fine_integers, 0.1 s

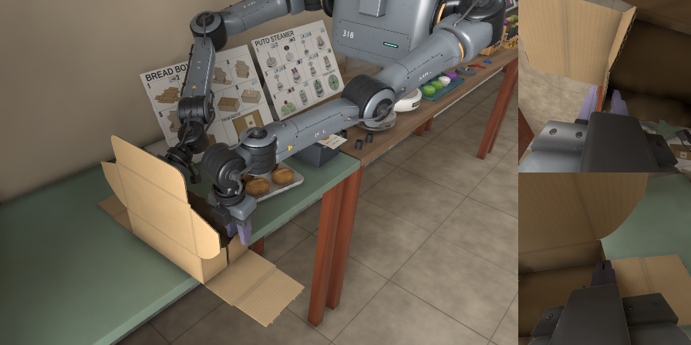R 731 -178 864, 84 10 -53, 12 -99 0, 2. L 646 69 871, -20 -2 -98, 13 -99 0, 28. Camera 1133 603 1520, -59 -58 -56, -70 71 1
73126,-17762,86398,-26965,-1593,-14882,221,64571,6875,87059,31096,1975,-3164,2796

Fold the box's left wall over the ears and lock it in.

72793,-17819,85967,-27076,-1617,-14739,0,64985,7155,89859,31096,1977,-3179,2796
